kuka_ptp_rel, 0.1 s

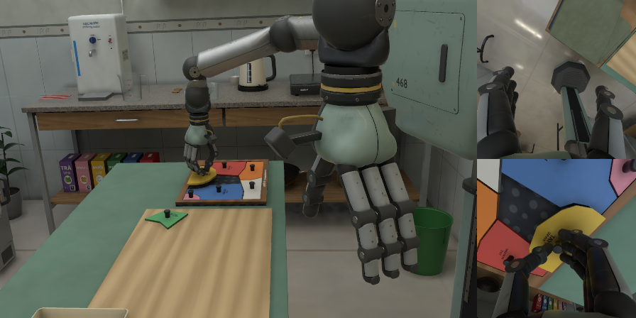R joints 79 79 -100 64 -70 5 57, 411 -690 49, 0 -2 -100, 94 34 -1, 12, tips 0 -14 145, 23 12 146, 0 15 147, -23 11 146. L joints 147 53 -132 126 -78 29 -108, 422 296 315, 0 0 -100, 14 -99 0, 126, tips 0 76 145, 23 -74 147, 0 -74 147, -23 -74 147. Torso joints 739. Base. Camera 650 734 570, -23 -92 -33, -97 26 -4

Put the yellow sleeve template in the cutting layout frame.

R: PTP_REL {A1 -0.17, A2 0.22, A3 0.00, A4 0.40, A5 0.20, A6 -0.05, A7 0.18}
R: GRIP(0.0)
